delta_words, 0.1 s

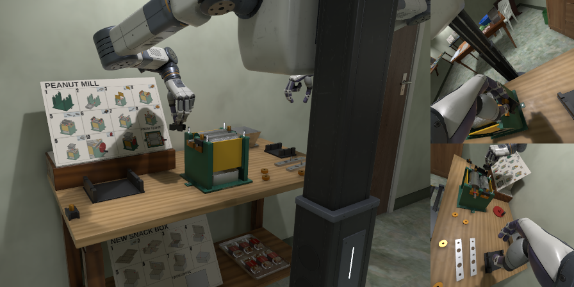R 335 213 1392, 0 100 0, -100 -1 5, 39, tips 15 20 124, 23 73 125, 6 73 125, -10 41 66, -22 39 59. L -124 253 1165, -2 100 -2, -64 1 77, 6, tips 15 -36 124, 24 -60 126, 6 -55 125, -10 -41 61, -22 -40 56. Base. Camera 1261, 0 28 96, 100 -1 0

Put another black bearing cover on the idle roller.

R right 0t500500500r500500500l500500500 L right 14 up 6 away 4 cw 9 close 2t501498499i499503499m500500500r500501501l501500501 B500500500
